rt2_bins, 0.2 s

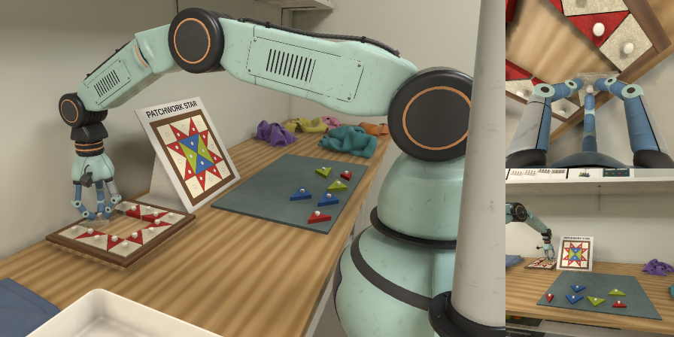R 671 23 38, 0 -1 -100, 98 20 0, 22, tips 0 -20 146, 16 9 146, -17 9 146. Base. Camera -2 550 419, 42 -85 -33, -90 -45 1

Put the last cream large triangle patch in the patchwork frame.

0 128 128 138 128 128 128 211 128 128 128 129 128 129 128 128 128 128 128 128
